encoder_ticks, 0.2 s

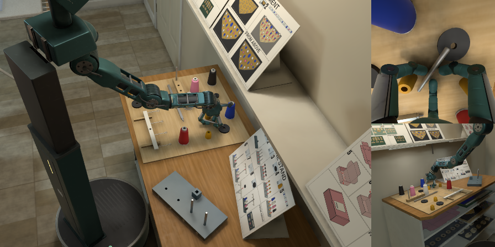R joints 30 40 45 34 -60 113, 589 -242 14, 4 -9 -100, -91 -41 0, 26, tips 0 -22 136, 19 11 137, -18 10 136. Torso joints 709. Base. Camera -432 -1073 1440, 48 48 -74, 74 -68 4
2389,2500,2558,2435,1370,3328,26,0,-22,136,19,11,137,-18,10,136,709,0,0,2048

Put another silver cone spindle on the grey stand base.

2389,2500,2555,2437,1373,3326,25,0,-20,136,17,10,137,-17,10,137,709,0,0,2048
